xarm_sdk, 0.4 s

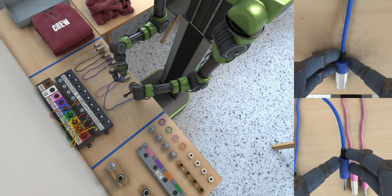R 411 -131 866, 28 -1 -96, 0 -100 1, 7, tips 0 -11 144, 12 12 146, -12 13 146. L 354 4 768, -13 6 -99, -17 -99 -4, 15, tips 0 17 146, 12 -14 147, -12 -17 147. Base. Camera 696 354 2020, -29 -22 -93, -77 63 9
right.set_servo_cartesian([410.6, -130.5, 866.3, 179.5, -16.5, 0.0])
right.set_gripper_position(44)
right.move_thumb(0.0, -11.3, 144.4)
right.move_index(11.5, 11.5, 145.9)
right.move_middle(-11.5, 13.2, 146.1)
left.set_servo_cartesian([353.6, 3.8, 768.3, -177.6, 7.8, -9.2])
left.set_gripper_position(100)
left.move_thumb(0.0, 16.6, 145.6)
left.move_index(11.5, -13.9, 146.9)
left.move_middle(-11.5, -17.0, 147.1)
base.move(0.0, 0.0, 0.0)

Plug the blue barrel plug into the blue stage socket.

right.set_servo_cartesian([413.1, -129.9, 867.7, 179.5, -17.2, 0.0])
right.set_gripper_position(0)
right.move_thumb(0.0, 6.8, 135.3)
right.move_index(11.5, -2.9, 140.1)
right.move_middle(-11.5, -3.6, 138.4)
left.set_servo_cartesian([353.4, 4.0, 772.3, -177.7, 7.9, -9.2])
left.set_gripper_position(0)
left.move_thumb(0.0, -2.6, 137.0)
left.move_index(11.5, 1.2, 140.8)
left.move_middle(-11.5, -0.5, 141.1)
base.move(0.0, 0.1, 0.0)
